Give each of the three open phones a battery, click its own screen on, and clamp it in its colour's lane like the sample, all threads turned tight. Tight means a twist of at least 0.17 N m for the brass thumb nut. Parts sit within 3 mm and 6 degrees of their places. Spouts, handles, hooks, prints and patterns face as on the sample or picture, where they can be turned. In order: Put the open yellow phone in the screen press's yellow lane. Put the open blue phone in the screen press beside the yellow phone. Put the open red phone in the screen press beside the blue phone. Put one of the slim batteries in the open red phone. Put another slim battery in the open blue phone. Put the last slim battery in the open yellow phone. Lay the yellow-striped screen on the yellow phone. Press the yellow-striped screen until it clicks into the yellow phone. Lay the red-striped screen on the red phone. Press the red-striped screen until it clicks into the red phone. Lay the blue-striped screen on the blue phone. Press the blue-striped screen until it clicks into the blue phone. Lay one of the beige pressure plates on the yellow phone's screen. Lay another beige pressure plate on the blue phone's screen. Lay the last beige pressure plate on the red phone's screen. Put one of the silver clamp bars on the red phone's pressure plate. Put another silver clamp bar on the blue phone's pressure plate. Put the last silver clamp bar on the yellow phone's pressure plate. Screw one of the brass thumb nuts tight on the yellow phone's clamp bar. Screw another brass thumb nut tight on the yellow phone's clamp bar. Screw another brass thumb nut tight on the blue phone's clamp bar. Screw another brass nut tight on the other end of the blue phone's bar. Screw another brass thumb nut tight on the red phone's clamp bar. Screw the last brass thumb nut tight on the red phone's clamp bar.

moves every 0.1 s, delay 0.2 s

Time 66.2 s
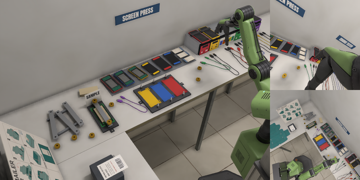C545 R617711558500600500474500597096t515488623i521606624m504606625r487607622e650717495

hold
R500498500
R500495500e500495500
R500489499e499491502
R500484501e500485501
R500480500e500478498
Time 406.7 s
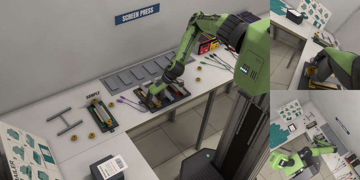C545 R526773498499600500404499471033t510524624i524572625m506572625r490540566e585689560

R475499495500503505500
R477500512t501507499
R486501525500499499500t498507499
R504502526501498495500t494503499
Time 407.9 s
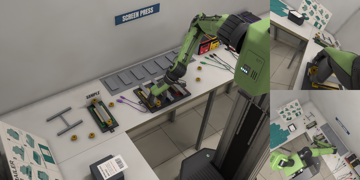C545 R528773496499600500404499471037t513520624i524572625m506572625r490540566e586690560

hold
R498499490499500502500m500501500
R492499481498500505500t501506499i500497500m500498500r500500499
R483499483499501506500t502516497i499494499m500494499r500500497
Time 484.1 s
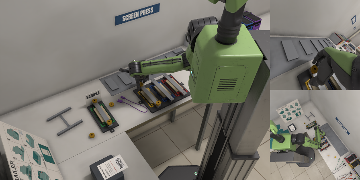C545 R506773534500600500544500590047t510510624i524572625m506572625r490540566e569714513

hold
R500500500
R500499500
R500494499
R499489499501499500500
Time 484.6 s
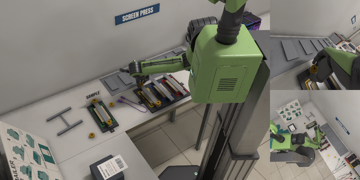C545 R507773534500600500544500590035t515522624i524572625m506572625r490540566e569714513

R496486499500494500500
R492486497499488500500
R489490496498485500500
R488494496498484500500t500498500i500501500m500501500
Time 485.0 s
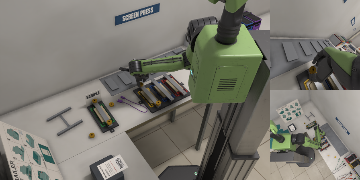C545 R506769534500600501541499591035t515522624i524572625m506572625r490540566e569714514

R488496496498484500500
R488497495498484500500
R487497495498484500500m500501500
R487498494498485500500
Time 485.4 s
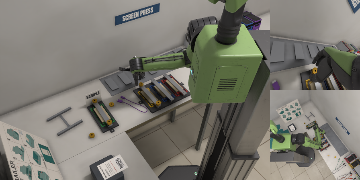C545 R501766532500600498518502598036t515521624i524572626m506572625r490540566e570712516

R486498494499485500500
R486499493499485501500
R489499494499487501500
R493499496500491500500
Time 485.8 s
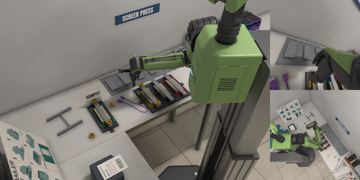C545 R495765530501600496494504600038t515520624i524573626m506573625r490540566e570712516

R496500498500496500500
hold
hold
hold
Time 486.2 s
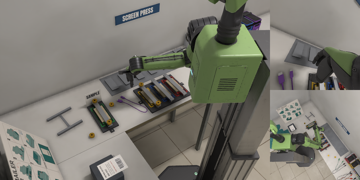C545 R491765528502600495480505598038t515520624i524573626m506573625r490540566e570712516

B500500503
B500500513
B500500528
R499499499500499500500 B500500543
B500500554
